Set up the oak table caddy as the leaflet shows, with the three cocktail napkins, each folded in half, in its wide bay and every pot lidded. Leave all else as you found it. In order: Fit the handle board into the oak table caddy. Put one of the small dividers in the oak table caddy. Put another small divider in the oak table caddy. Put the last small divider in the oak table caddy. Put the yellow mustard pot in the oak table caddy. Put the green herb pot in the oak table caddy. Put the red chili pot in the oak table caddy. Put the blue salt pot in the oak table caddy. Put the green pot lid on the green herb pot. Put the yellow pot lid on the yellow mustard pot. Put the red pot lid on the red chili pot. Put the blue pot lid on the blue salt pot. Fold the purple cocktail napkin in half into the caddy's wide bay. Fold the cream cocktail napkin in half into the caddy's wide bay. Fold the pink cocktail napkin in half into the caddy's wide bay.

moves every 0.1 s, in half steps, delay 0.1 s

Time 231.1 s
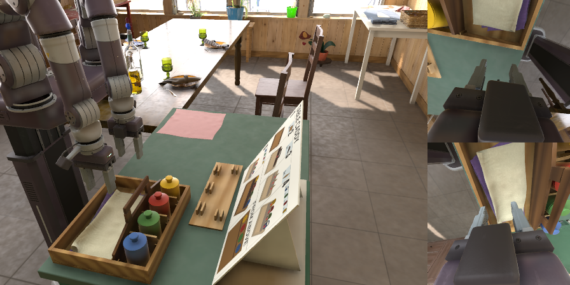C531 R425641427500600499597500475059e409516436 L436641470500600500403500525058e422520494

R535502596 L535502596
R536502598502502498500 L535502596502500500500
R534504600 L535504596
R534506600 L536506598
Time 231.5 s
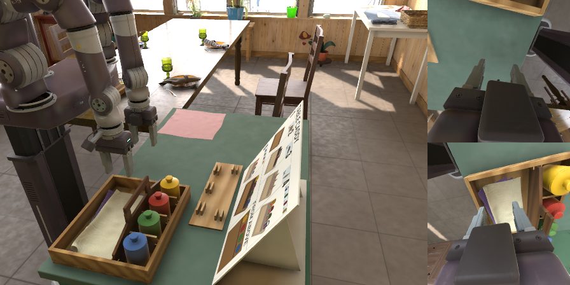C531 R432641446500600499597500475058e414516449 L443641489500600499403500525058e431517503

R533506596 L536506598502500500503
R531506594 L533506596
R533506596 L533506596
R533504596 L533508596500500498500
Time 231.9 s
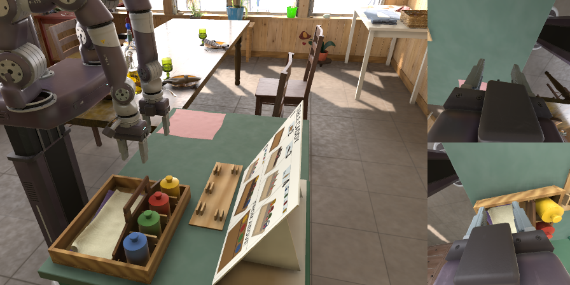C531 R439643466500600498597500475058e419518463 L451643509499600500403499525061e441516514

R531504596 L533508594
R531506596 L533506594
R533506596 L535504594
R533506596 L539502593
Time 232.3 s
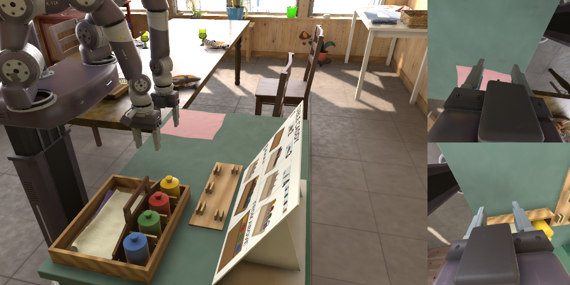C531 R446644485500600498597500475058e421521476 L457645529500600499403500525061e451518529

R533504594 L539502593502502500500
R533504594 L539502593
R533506592 L539502593
R533506592 L539504593
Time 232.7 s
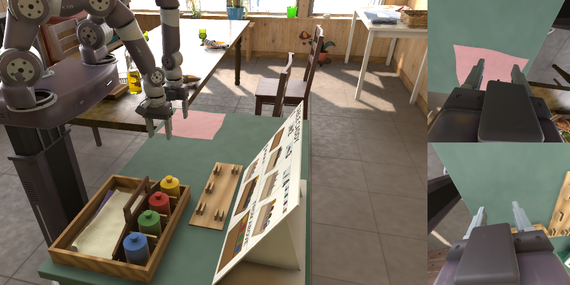C531 R453646505500600498597500475058e424526488 L464646548499600499403500526061e457519547

R533506592 L541504595
R533510592504502500500 L539508593
R533516592 L539512591502500500500
R533522590 L539518591
